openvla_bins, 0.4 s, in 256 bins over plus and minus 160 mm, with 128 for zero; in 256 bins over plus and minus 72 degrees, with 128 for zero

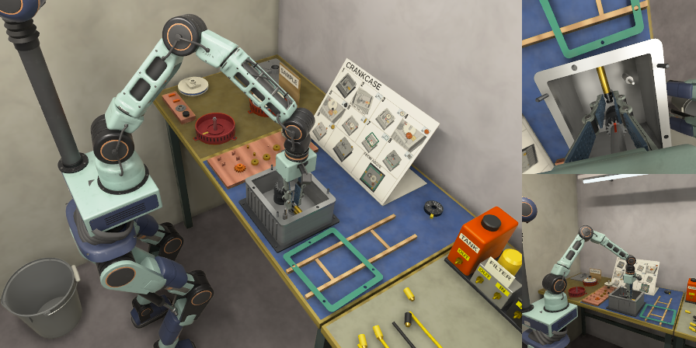R 94 77 1338, 0 71 70, -86 36 -37, 20. Base. Camera 1061, 0 -72 -70

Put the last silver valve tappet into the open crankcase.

121 122 139 128 128 128 36 128 128 128
